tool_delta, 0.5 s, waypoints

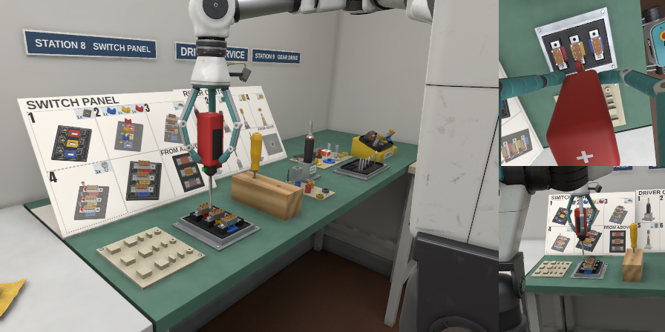R -75 197 690, 0 100 -1, 6 -1 -100, 42, tips 0 -28 199, 23 14 199, -24 13 199. Camera 377, 1 30 95, 100 -4 0

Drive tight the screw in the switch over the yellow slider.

R497496507500500502485t500523494i474482490m529483489
